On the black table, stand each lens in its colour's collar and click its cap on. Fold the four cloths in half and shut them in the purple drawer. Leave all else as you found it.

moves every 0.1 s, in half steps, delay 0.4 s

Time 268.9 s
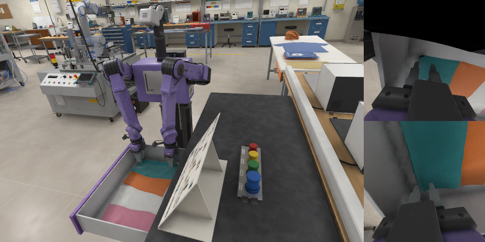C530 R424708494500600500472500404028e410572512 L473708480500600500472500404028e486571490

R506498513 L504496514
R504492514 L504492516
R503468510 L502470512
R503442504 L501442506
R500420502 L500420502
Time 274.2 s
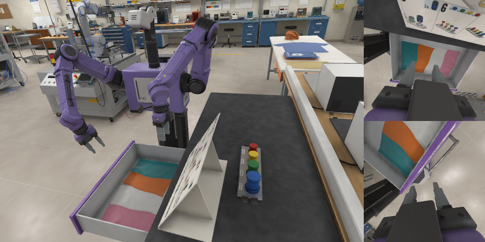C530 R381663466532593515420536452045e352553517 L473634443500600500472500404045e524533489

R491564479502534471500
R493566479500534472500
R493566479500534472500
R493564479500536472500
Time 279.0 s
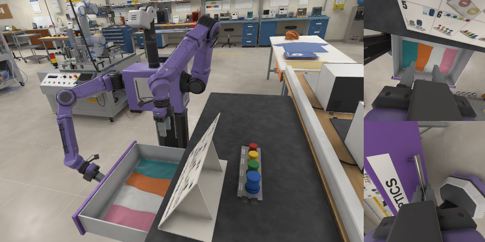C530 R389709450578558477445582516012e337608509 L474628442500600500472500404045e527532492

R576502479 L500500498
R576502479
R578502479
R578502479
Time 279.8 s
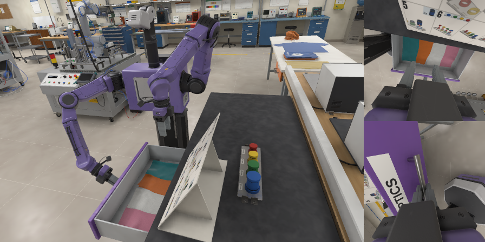C530 R408709444578558476445582516012e343610502 L474628442500600500472500404045e527532492

R559500486
hold
hold
hold
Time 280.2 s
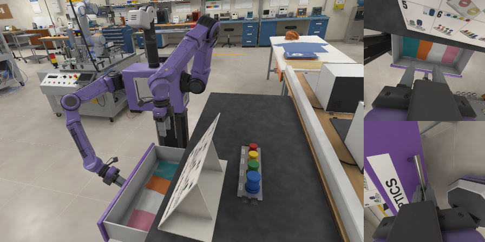C530 R419709441578558476445582516012e348612498 L474628442500600500472500404045e527532492

hold
R510500499
R514500498
R529500494
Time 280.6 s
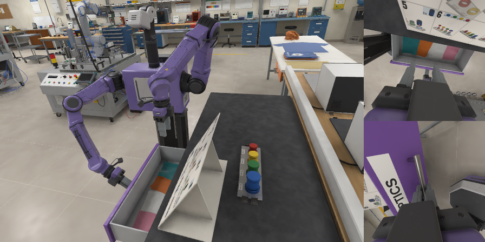C530 R425709439578558476445582516012e350613495 L474628442500600500472500404045e527532492

R549500487
R564500483
R574500480
R576500479
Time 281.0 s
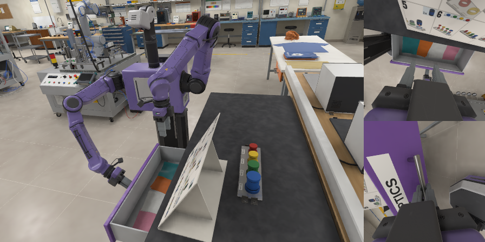C530 R425709439578558476445582516012e351613495 L474628442500600500472500404045e527532492

R576500479
R576500479
R576500479
R578500479
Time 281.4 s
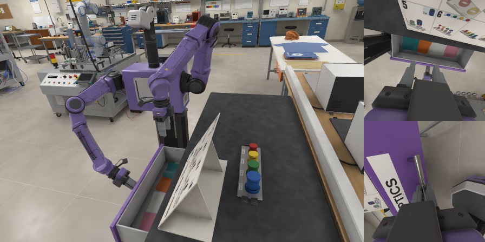C530 R433709437578558477445582516012e354614493 L474628442500600500472500404045e527532492

R578500479
R576500479
R576500479
R576500481
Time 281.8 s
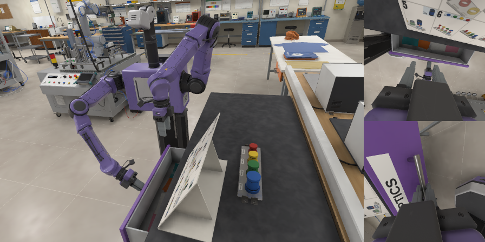C530 R443709434578558477445582516012e360616489 L474628442500600500472500404045e527532492

R576500479
R576500479
R574500482
R564500483
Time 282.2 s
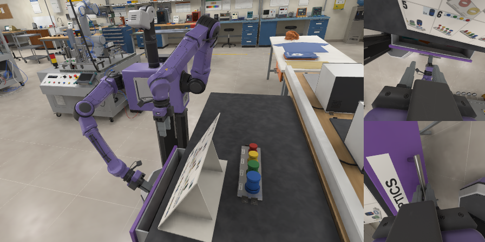C530 R453709431578558477445582516012e368617485 L474628442500600500472500404045e527532492

R551500487
R541500490
R535500493
R533500493
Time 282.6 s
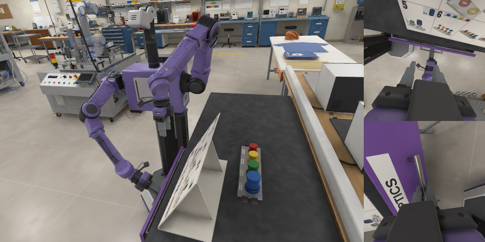C530 R463709428578558477445582516012e376619483 L474628442500600500472500404045e527532492

R533500493
R533500493
R531500494
R531500494
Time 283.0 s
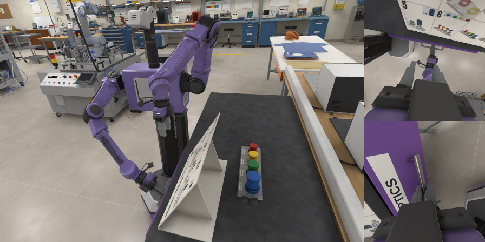C530 R468709426578558477445582516012e381620482 L474628442500600500472500404045e527532492

R531500494
hold
R520500497
hold
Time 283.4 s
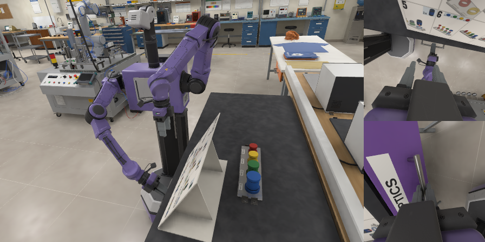C530 R472709425578558477445582516012e384620481 L474628442500600500472500404045e527532492

hold
hold
R512500500
R516500498
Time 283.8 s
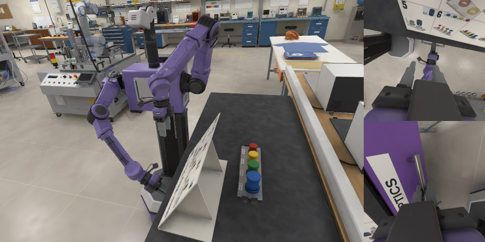C530 R474709424578558477445582516012e387621481 L474628442500600500472500404045e527532492

R518500498
R520500497
R520500497
R520500497
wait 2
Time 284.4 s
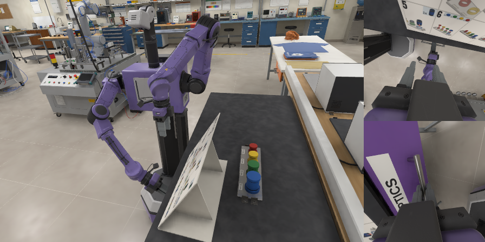C530 R475709424578558477445582516012e388621481 L474628442500600500472500404045e527532492

hold
R512500500 L506502499
R506500501500500498524
R504500501
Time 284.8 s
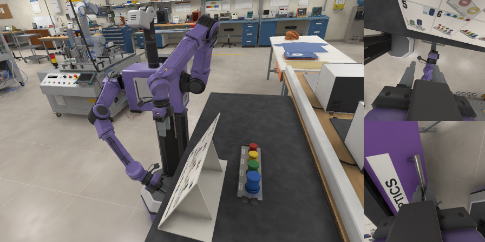C530 R476709424578558477445582516012e389621481 L474628442500600500472500404045e527532492

hold
R496500501 L500500500
R490496503500500500509
R475484508
R455468512
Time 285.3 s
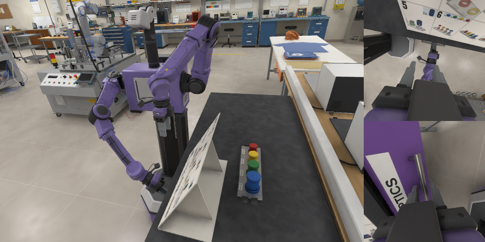C530 R477709424579557477445582516036e389621481 L474628442500600500472500404045e527532492

R438454517
R428448520
R424444523
R428446522
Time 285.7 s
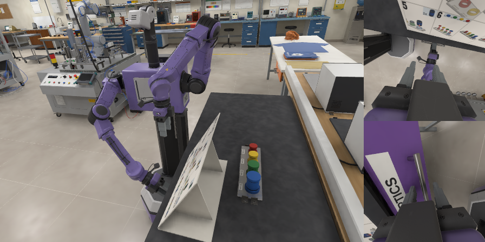C530 R475709425579557477445582516045e388621481 L474628442500600500472500404045e527532492

R448460515
R469476510
hold
hold
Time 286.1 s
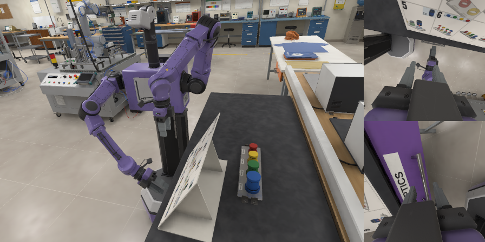C530 R465702427579557477445582516045e376614481 L474628442500600500472500404045e527532492

R498500500
hold
R496498501500500500540 L498498500500500500540
R482488504500500500540 L492494503500500500540e502502498
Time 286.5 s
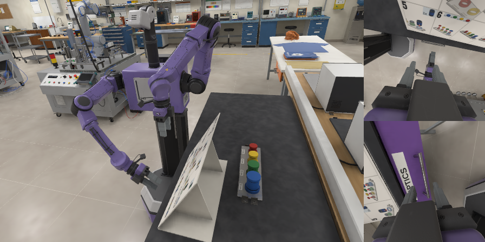C530 R459696429579557477445582516045e369609483 L474628442500600500472500404045e527532492

R467476511500500500540 L484490504500500500540
R451464513500500500511 L481486507500500500516
R446460516 L477484509
R442458516 L477484509
R442458518 L477484509
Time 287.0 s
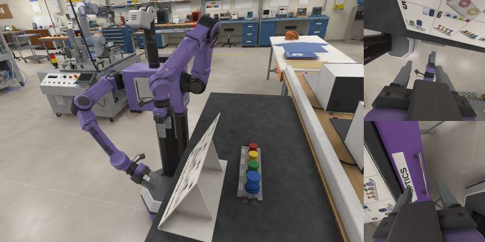C530 R458696430579557477445582516083e368608483 L474628442500600500472500404078e527532492

R442458518 L477484507
R446458516 L477484507
R459470512 L483488506
R477482507
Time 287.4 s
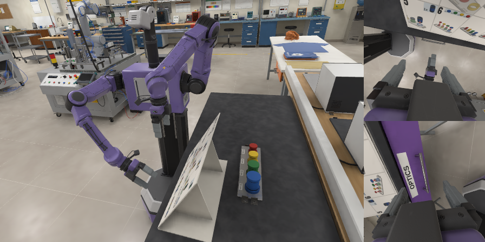C530 R451691432579557477445582516094e362602486 L471626443500600500472500404094e526532493

hold
hold
hold
hold
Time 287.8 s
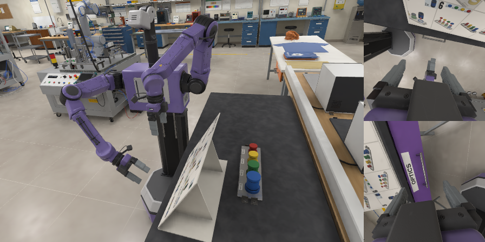C530 R442684434579557477445582516094e355596490 L468623444500600500472500404094e524531493

hold
hold
hold
hold
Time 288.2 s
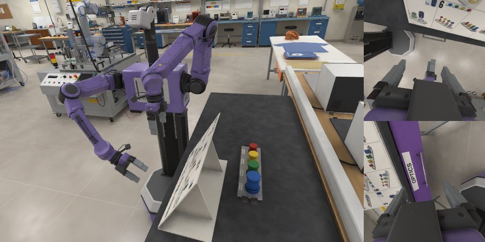C530 R441684435579557477445582516094e355595491 L467623444500600500472500404094e524531494

hold
hold
hold
hold
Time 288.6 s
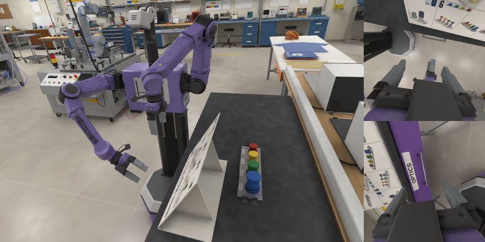C530 R441684435579557477445582516094e355595491 L467623444500600500472500404094e524531494

hold
hold
hold
hold
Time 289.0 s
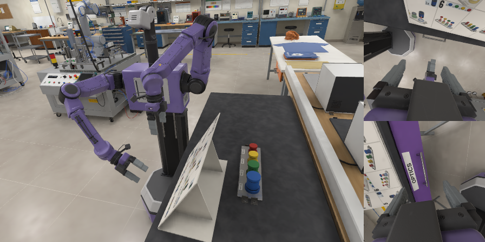C530 R441684435579557477445582516094e355595491 L467623444500600500472500404094e524531494

done
